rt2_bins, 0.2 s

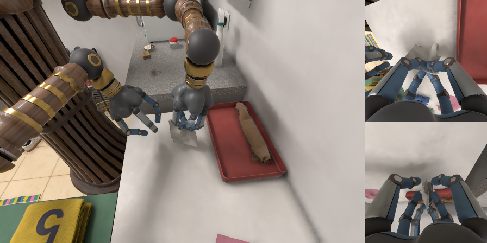R 555 -98 946, 44 12 -89, 43 84 32, 44, tips 0 -32 179, 32 0 179, 0 32 179, -32 0 179. L 688 -63 961, -17 -5 -99, 50 86 -12, 5, tips 0 13 175, 12 3 175, -2 -12 174, -13 -2 175. Base. Camera 834 -444 1419, -26 62 -74, 94 33 -5

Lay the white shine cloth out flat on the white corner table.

0 131 129 132 128 121 128 211 128 133 128 123 128 128 128 124 128 133 128 128 130 129 136 128 128 128 255 128 128 128 128 128 128 128 128 128 128 128 128 128 128 128
